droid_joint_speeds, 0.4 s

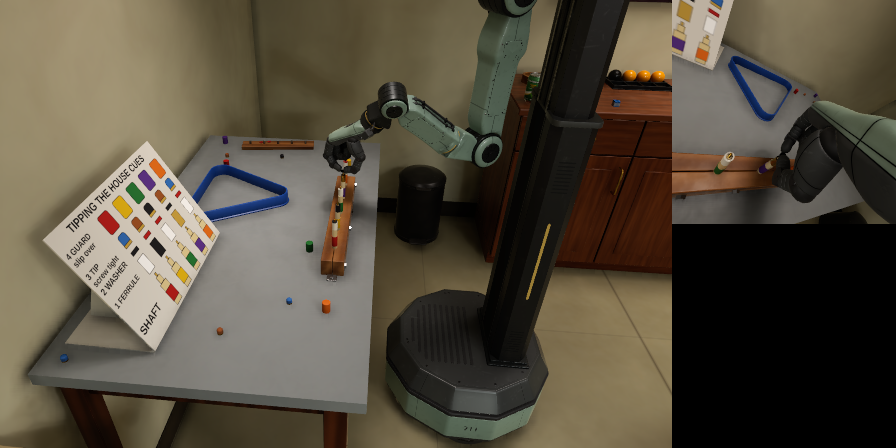R joints -30 -5 132 -33 -102 43, 459 104 128, 3 -2 -100, 89 -46 3, 0, tips 22 41 129, 25 67 131, 8 54 78, -13 51 69. Torso joints 693. Base. Camera 346 1323 767, 9 -83 -55, -99 -11 1

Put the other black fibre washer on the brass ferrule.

[0.00, -0.03, -0.03, 0.01, 0.05, 0.03, 1.00, 0.000, 0.000, 0.000, 0.000, 0.000, 0.000, 0.000, 0.000, 0.000, 0.000, 0.000, 0.000, 0.000, 0.000, 0.000, 0.000]
